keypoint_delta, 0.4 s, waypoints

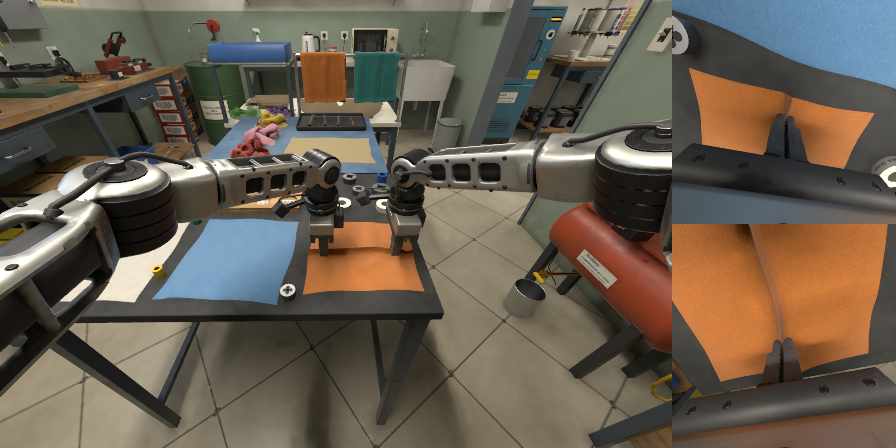R 140 424 430, 0 100 1, -1 -1 100, 2. L -29 424 428, 0 100 0, -2 0 100, 2. Base. Head 0 39. Camera 437, 0 63 78, 100 0 0

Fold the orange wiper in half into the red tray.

R500487501502499502502500493 L500488500500500496500500505 B500500500 E500500
